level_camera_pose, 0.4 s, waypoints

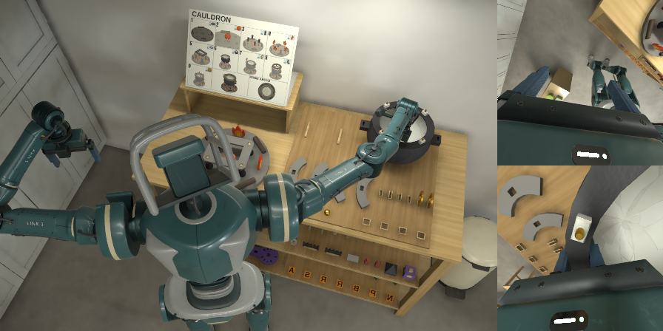R 475 1339 937, -6 99 -11, 52 12 85, 27. L -551 1066 730, 0 100 0, 99 0 10, 110. Base. Camera 1469, -3 84 55, 100 4 0
R619835484494599489552512585027 L362767432500600500599500510110 B500500500

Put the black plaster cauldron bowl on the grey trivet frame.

R611823485495599491552510585000
